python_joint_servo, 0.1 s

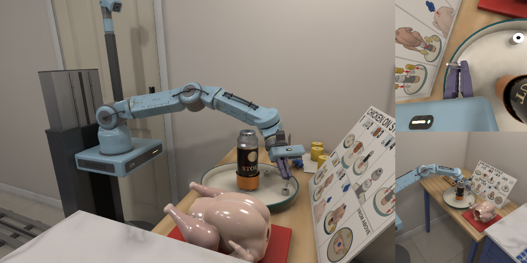R joints -13 75 -41 44 -19 51 -123, 840 -120 73, 38 -64 -67, -86 -52 1, 5. Torso joints 471. Base. Camera 899 -835 401, -42 87 -26, 91 42 -5
arm.servo_j([-0.223, 1.313, -0.717, 0.761, -0.326, 0.889, -2.149])
arm.gripper.move(0.005)
torso.move(0.471)
base.move(0.000, 0.000, 0.000)

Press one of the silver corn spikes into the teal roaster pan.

arm.servo_j([-0.231, 1.331, -0.743, 0.769, -0.287, 0.869, -2.149])
arm.gripper.move(0.000)
